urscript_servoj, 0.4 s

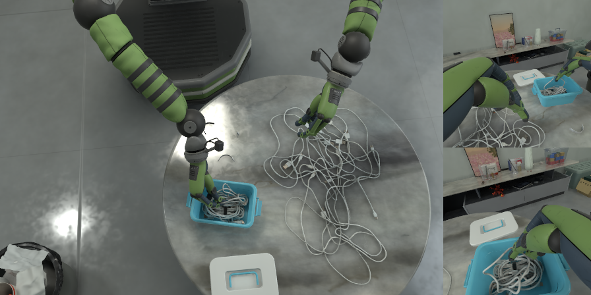R joints -9 87 22 50 67 -34 -43, 888 115 587, 34 50 -80, 83 -56 0, 0, tips 17 40 145, 14 48 145, 7 34 70. L joints 67 68 73 92 111 -25 -169, 731 353 699, 16 -50 -85, -97 9 -23, 8, tips 17 -25 146, 15 -63 144, 6 -34 82. Torso joints 274. Camera 1185 122 1777, -36 1 -93, 9 100 -3
servoj([-0.1593, 1.5105, 0.3910, 0.8758, 1.1780, -0.5873, -0.7528]) # right
rq_move(255) # right
set_thumb([0.017, 0.040, 0.145]) # right
set_index([0.014, 0.048, 0.145]) # right
set_middle([0.007, 0.034, 0.070]) # right
servoj([1.1766, 1.1925, 1.2783, 1.6141, 1.9452, -0.4372, -2.9440]) # left
rq_move(238) # left
set_thumb([0.017, -0.025, 0.146]) # left
set_index([0.015, -0.063, 0.144]) # left
set_middle([0.006, -0.034, 0.082]) # left
set_torso([0.274])

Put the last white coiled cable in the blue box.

servoj([-0.1825, 1.6417, 0.3962, 0.6783, 1.2397, -0.5962, -0.8367]) # right
set_thumb([0.018, 0.074, 0.137]) # right
set_index([0.021, 0.015, 0.125]) # right
set_middle([0.007, 0.034, 0.068]) # right
servoj([1.1768, 1.1931, 1.2789, 1.6139, 1.9457, -0.4377, -2.9448]) # left
set_thumb([0.015, -0.019, 0.145]) # left
set_index([0.015, -0.062, 0.144]) # left
set_middle([0.006, -0.034, 0.083]) # left
